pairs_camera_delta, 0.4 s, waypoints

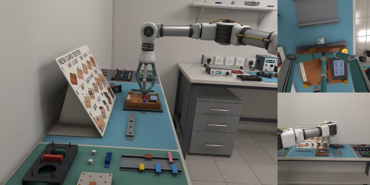R 30 -4 1132, -6 95 30, 79 23 -57, 9, tips 0 -11 198, 8 3 198, -11 6 199. Base. Camera 398, 6 -95 -31

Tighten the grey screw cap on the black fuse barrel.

position x=-1 y=+1 z=+0 rotation rx=-3.3 ry=+52.2 rz=+16.8 grip=-2 thumb thumb_x=+0 thumb_y=+12 thumb_z=-4 index index_x=-21 index_y=+0 index_z=-7 middle middle_x=+17 middle_y=-20 middle_z=-10 | base forward=+0 left=+0 turn_left=+0.0
